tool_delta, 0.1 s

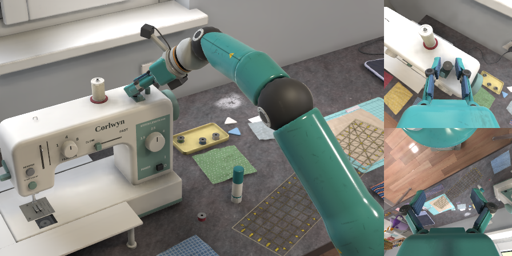R 479 527 950, 0 100 0, -100 0 -9, 96. L -116 683 1203, -70 63 34, 44 1 90, 33. Camera 1853, 1 55 83, 100 -2 0

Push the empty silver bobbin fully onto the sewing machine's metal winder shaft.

R500500500 L502500498500500500499
